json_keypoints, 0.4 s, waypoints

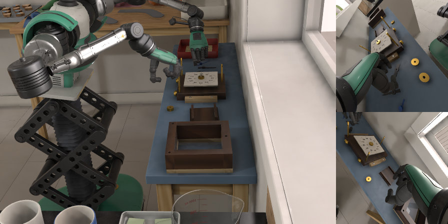R 424 -236 992, 0 0 -100, 91 42 0, 20, tips 16 23 106, 17 71 108, 6 44 74, -10 40 66, -21 39 60. L 508 175 887, 1 0 -100, -8 100 0, 12, tips 18 -28 107, 18 -66 108, 6 -43 74, -10 -40 66, -21 -39 59. Base. Camera 562 -1502 1552, -10 88 -47, 99 8 -7
{"right": {"points": [423.0, -236.2, 1112.3, 405.6, -244.4, 992.2, 441.6, -227.9, 992.4], "thumb": [16.4, 22.7, 106.5], "index": [16.7, 71.1, 107.7], "middle": [6.2, 43.6, 74.4], "ring": [-9.6, 40.2, 66.0], "little": [-21.3, 39.0, 59.9]}, "left": {"points": [507.3, 174.8, 1007.2, 506.7, 191.2, 887.3, 509.1, 159.0, 887.2], "thumb": [17.5, -27.5, 106.5], "index": [17.6, -66.4, 107.5], "middle": [6.5, -43.2, 74.3], "ring": [-9.8, -40.3, 65.7], "little": [-21.1, -39.0, 59.5]}, "base": [0.0, 0.0, 0.000]}

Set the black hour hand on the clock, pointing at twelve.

{"right": {"points": [422.7, -236.1, 1112.5, 405.2, -244.4, 992.4, 441.4, -227.7, 992.6], "thumb": [16.3, 22.7, 106.5], "index": [16.4, 71.7, 108.1], "middle": [6.7, 43.7, 73.8], "ring": [-10.4, 40.0, 66.5], "little": [-20.3, 39.0, 59.7]}, "left": {"points": [513.1, 172.3, 1000.7, 506.1, 187.1, 880.8, 521.1, 158.2, 880.7], "thumb": [17.5, -27.3, 106.5], "index": [17.5, -66.4, 107.5], "middle": [6.5, -43.2, 74.5], "ring": [-9.9, -40.3, 65.8], "little": [-20.8, -39.1, 59.5]}, "base": [0.1, 0.0, 0.000]}
